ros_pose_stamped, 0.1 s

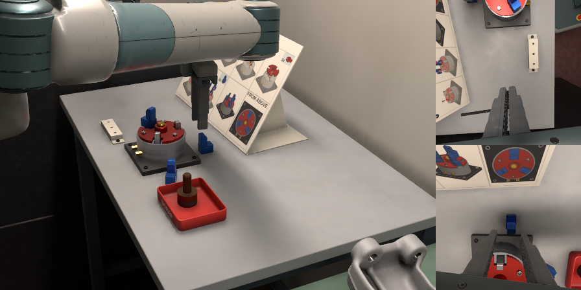R 609 113 89, -1 0 -100, -33 -94 1, 42. L 576 367 226, 0 -1 -100, -99 14 0, 4. Base. Camera -148 -961 735, 53 70 -48, 80 -60 1
right_pose: {position: {x: 0.6092, y: 0.1129, z: 0.0895}, orientation: {x: 0.986, y: -0.167, z: -0.007, w: 0.002}}
right_gripper: {position: 0.0415}
left_pose: {position: {x: 0.5756, y: 0.3674, z: 0.2256}, orientation: {x: 0.657, y: -0.754, z: 0.002, w: 0.002}}
left_gripper: {position: 0.0043}
base: {forward: 0.0000, left: 0.0000, turn_left: 0.000}

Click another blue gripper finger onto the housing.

right_pose: {position: {x: 0.6219, y: 0.1039, z: 0.0723}, orientation: {x: 0.994, y: -0.107, z: -0.003, w: 0.001}}
left_pose: {position: {x: 0.5756, y: 0.3677, z: 0.2255}, orientation: {x: 0.657, y: -0.754, z: 0.002, w: 0.003}}
left_gripper: {position: 0.0000}
